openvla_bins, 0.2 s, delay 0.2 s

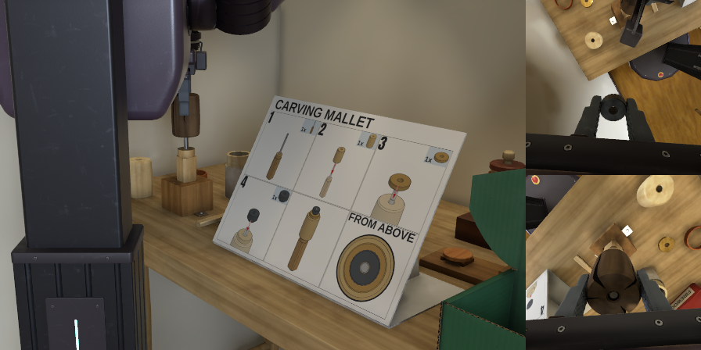R -161 -142 1386, -1 96 28, -5 -28 96, 58. L -330 -335 1337, -1 96 27, 15 27 -95, 30. Base. Camera 470, 1 -96 -27

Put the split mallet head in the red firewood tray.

129 99 121 128 130 129 104 128 128 128 128 128 128 47 128 128 128
